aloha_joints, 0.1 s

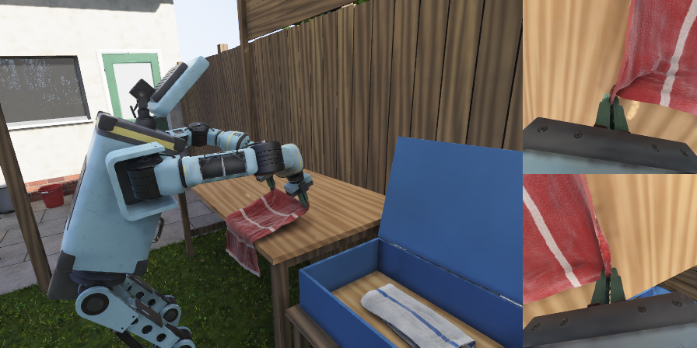R joints 120 20 -111 71 84 -62 -34, 669 -140 290, 34 -1 -94, 94 -2 34, 4. L joints 121 17 -113 70 87 -60 -34, 668 119 290, 33 -1 -94, -94 1 -33, 3. Torso joints 420. Base. Camera -44 -1091 776, 45 85 -28, 87 -49 -6
[2.114, 0.303, -1.981, 1.222, 1.510, -1.040, -0.595, 0.03, 2.092, 0.353, -1.935, 1.243, 1.459, -1.074, -0.591, 0.04, 0.420, 0.000, 0.000, 0.000]

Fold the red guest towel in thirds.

[2.058, 0.239, -1.999, 1.063, 1.503, -0.958, -0.658, 0.03, 2.042, 0.295, -1.951, 1.100, 1.432, -0.990, -0.638, 0.04, 0.420, 0.000, 0.000, 0.000]
